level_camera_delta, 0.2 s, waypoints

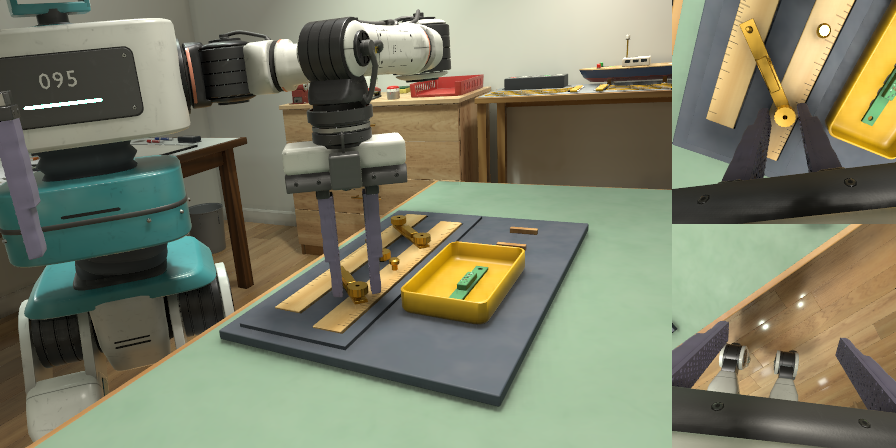R -346 137 446, 0 100 0, -96 0 -29, 128. L -2 262 604, 0 100 0, 100 0 0, 32. Base. Camera 307, -3 30 95, 100 10 0

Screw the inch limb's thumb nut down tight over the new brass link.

R500500500 L500495500500464500500 B500500500
